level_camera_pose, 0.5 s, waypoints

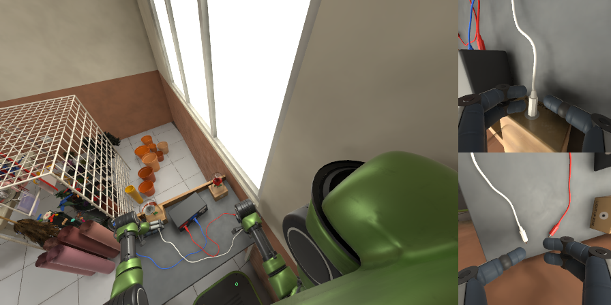R 77 881 303, -12 93 34, -49 -35 80, 24, tips 0 -21 129, 12 20 131, -12 20 131. L -395 934 294, 52 81 27, -74 59 -32, 23, tips 0 21 130, 12 -19 130, -12 -19 130. Base. Camera 1761, 0 72 70, 100 0 0
R519720326488593534451465580024t500500500i500500500m500500500 L401734323552581527426559468023t500500500i500500500m500500500 B500500500

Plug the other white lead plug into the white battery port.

R519721326487593534451464580024 L402730323552581527426559468024i500498500m500499500
